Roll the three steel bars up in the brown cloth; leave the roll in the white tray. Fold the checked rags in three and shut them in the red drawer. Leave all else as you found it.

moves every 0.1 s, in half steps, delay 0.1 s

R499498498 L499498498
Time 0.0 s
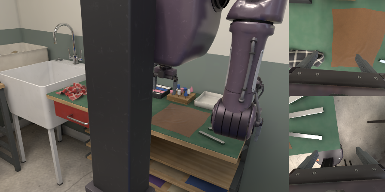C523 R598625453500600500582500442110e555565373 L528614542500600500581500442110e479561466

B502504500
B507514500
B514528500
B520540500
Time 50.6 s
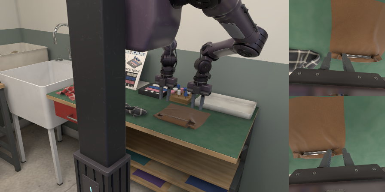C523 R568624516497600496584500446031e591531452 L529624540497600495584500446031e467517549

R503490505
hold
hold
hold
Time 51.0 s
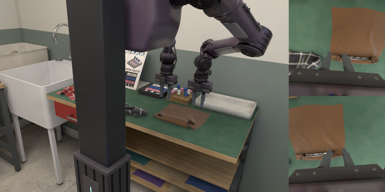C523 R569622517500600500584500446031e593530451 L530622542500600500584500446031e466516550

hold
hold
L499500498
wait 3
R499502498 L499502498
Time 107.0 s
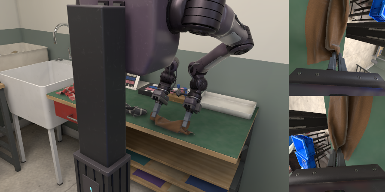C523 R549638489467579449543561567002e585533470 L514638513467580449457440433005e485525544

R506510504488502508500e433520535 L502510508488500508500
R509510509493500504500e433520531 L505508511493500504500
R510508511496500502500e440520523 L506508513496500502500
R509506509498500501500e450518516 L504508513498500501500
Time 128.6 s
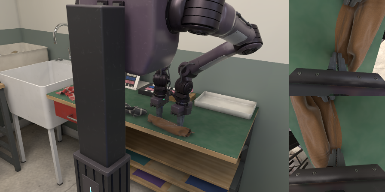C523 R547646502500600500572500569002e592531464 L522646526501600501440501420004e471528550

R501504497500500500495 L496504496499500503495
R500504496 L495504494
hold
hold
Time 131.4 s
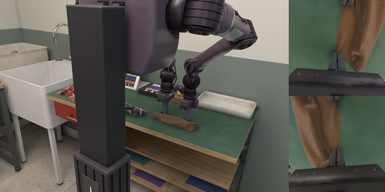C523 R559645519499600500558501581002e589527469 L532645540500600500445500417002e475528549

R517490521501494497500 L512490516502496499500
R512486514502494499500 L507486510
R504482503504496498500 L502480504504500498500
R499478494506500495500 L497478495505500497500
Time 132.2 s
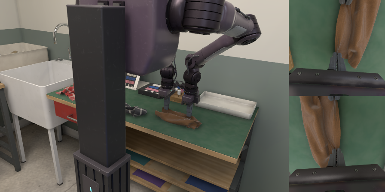C523 R561638521505600508554491584002e591523469 L533638541505600508446509416002e473523551

R489486483517500489500 L489486483517500489500
R489488483517500489500 L488488481517500489500
R489490483515500490500 L489490483515500490500
R490492485512500492500e502496499 L490494485513500491500
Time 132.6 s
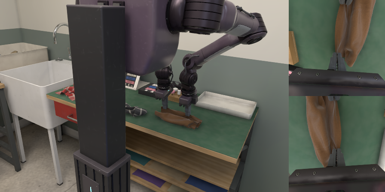C523 R558636518513597521553475581002e595522465 L530635537514597521447525419002e469522552

R492494488508500494500e499496503 L492496488508500494500
R494496492506500495500 L495496494505500497500
L498496496504500498500
R498498496
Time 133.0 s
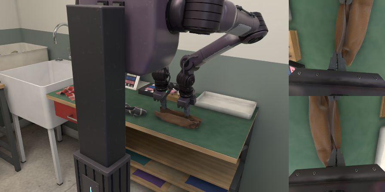C523 R557635516517595526552469580002e595521465 L529635536516595526448531420002e469522552

hold
hold
R498498496502500499500 L496500496502500499500
R497498495504500498500 L495498494
R496498491505500497500 L493498490505500497500
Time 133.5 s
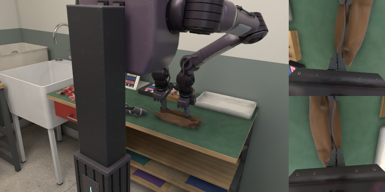C523 R557635516517595527552468580002e595521465 L529635535517595527448532420002e469522552

R494496487506500495500 L492498488506500495500
R492498484506500495500 L489498483508500494500
R490498485508500494500 L488496481509500496500e509504496
R490498485510500493500 L488498481511500495500e510504497
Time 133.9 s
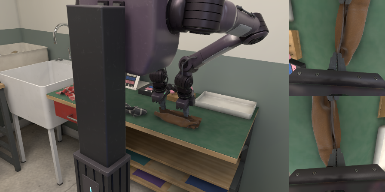C523 R556635514520593531551464578002e595522465 L528635533520593531450537422002e468523552

R489496483510500493500 L488498481511500495500e507508496
R489496483508500494500 L488498479508500494500e504510496
R489498483508500494500e503516492 L488496481508500494500e504510496
R488498481509500496500e505522487 L488498481509500496500e506512495
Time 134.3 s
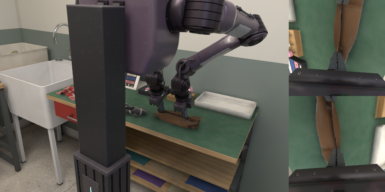C523 R554634511524590537549456575002e594523465 L525634529524590537451544425002e470525551

R488498481509500496500e503520487 L488500481509500496500e508514494
R490500480508500494500e499518494 L488500481508500494500e505514493
R488500481508500494500 L487498482508500494500e505514491
R487500482508500494500 L486500480508500494500
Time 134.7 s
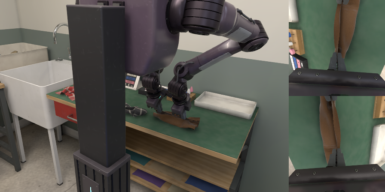C523 R552634507527586543547449572002e595528462 L523634526527586543453551428002e471528550

R488500479508500494500 L487500482509500496500
R488500479509500496500 L488502481509500496500
R488500481509500496500 L490502480508500494500
R489502483506500495500 L489502483506498495500
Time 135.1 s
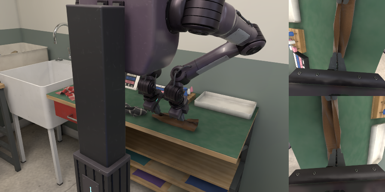C523 R549635503531582549544442569002e593532463 L520635521531582548455558431002e472534548

R490502485504500496500 L490500485507500496500
R493502490504500498500 L493500490505500497500
R495500494504500498500 L495500494
L498500496
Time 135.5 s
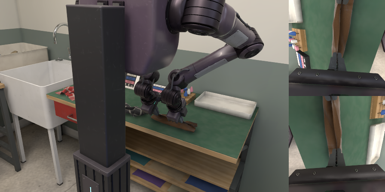C523 R547635500533579551543439567002e592534463 L519635519533579552457561434002e471538546

L498500496
hold
hold
hold
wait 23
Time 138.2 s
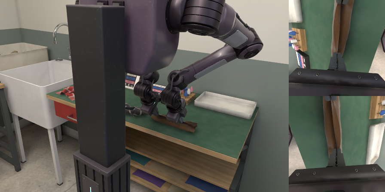C523 R547635500533579552543438566002e592534463 L518636519533579552457561434002e471538546

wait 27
R497500495502500499500 L498498496502500499500
R496500493504500498500 L497500495504500498500
R493500490504500496500 L496500493505500497500
R492502488506500495500 L493502490506500495500
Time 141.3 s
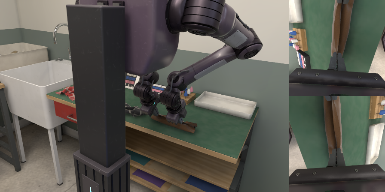C523 R547635500534577553542437565002e591535463 L518636518534578553458563435002e470539546

R491502487508500494500 L493502490510500493500
R490502485509500496500 L494502487511500495500
R489504483511500495500 L493504486511500495500
R490504485510500493500 L491504487510500493500
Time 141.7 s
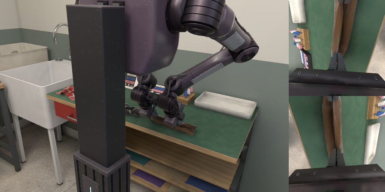C523 R545636497537573558539431561002e589538464 L517637516537573558461569439002e470544544

R491506487508502494500 L491504487508500494500
R490508485508502494500 L491506487508500494500
R490508485508500494500 L491508487508500494500
R490508485508498494500 L491508487509500496500
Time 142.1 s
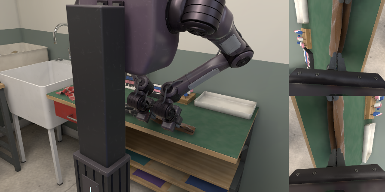C523 R542638493541566563536425556002e584544464 L515638513541566563465575444002e471549540

R491508487509500496500 L490508485507500496500
R490508485507500496500 L490508485506500495500
R491508487 L491510487
R493508490502500499500 L495508489504500498500
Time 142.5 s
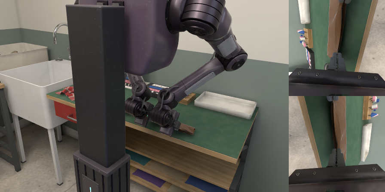C523 R541640491542562566533422552002e581547465 L513640510542562566467578448002e471552537

R496506493 L496506493
R497504495 L496504496
L498502496
R498500496
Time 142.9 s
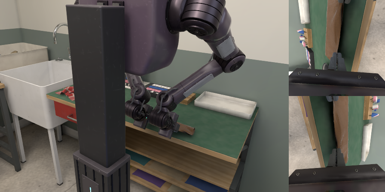C523 R540641490542562566534421552002e579548465 L512642509543561567467579449002e472554535

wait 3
R499500498500500500512 L499498498500500500512
hold
R500498500 L500498500
hold
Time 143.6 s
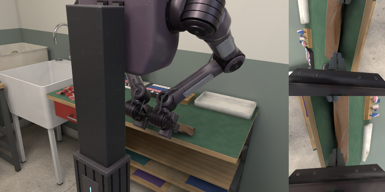C523 R540642490542562566534421552003e579548465 L512642509542561567467579448002e472554535

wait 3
R499498498 L499498498
hold
R500498500
L499498498
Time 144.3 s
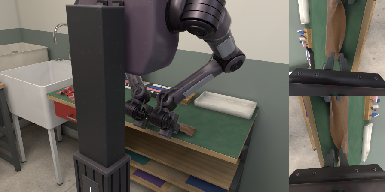C523 R540641490542562566534421552014e579548465 L513642509542561567467579448014e472554535

hold
R499498498
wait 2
R498498496 L496496497
R496494493 L496494496
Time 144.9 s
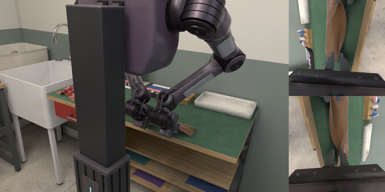C523 R540641490542562566534421552014e579548465 L513641509542561567467579448014e472554535

R493490490 L494492492
R491488487500500500503 L491488487498500501503
R489484483495500503500 L490484485496500504500
R490480485490500507506 L490480485490500507505e470502511
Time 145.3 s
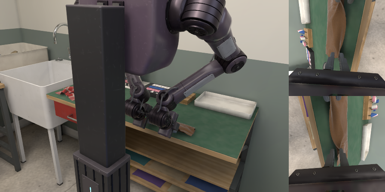C523 R539640488542562566534421552014e580549464 L511640508542562566467579448014e470555536

R491480487485500510500 L491478487485500510500e461496517
R495480489479500512511 L493478490479500512506
R504482494477500516500 L496482497477500516500
R512486501475500517507 L501488506475500517507
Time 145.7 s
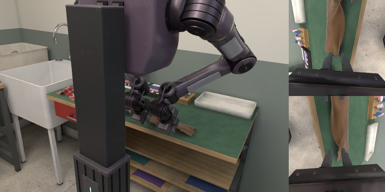C523 R538635485538572558539431561025e588547457 L510635505537572558461569439025e461554539

R519494506473500518500 L504494513472500516500
R525500510473500518508e535480458 L509498518472500516507
R529502513473500518500e528478471 L511502522473500518500
R529502513473500518507 L510502524473500518508
